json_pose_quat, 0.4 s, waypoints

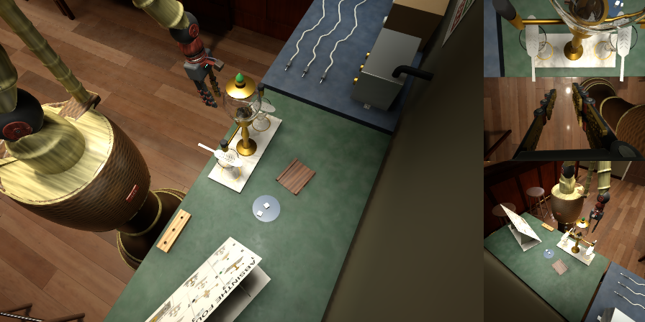R 327 410 1058, 16 -1 -99, -6 -100 0, 36. Base. Camera 727 -133 1862, -23 39 -89, 92 40 -6
{"arm": {"position": [0.327, 0.410, 1.058], "rotation": [0.001, 0.996, -0.029, 0.082], "gripper": 0.036}, "base": [0.000, 0.000, 0.000]}

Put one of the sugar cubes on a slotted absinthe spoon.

{"arm": {"position": [0.360, 0.264, 1.054], "rotation": [0.009, 0.989, -0.035, 0.145]}}
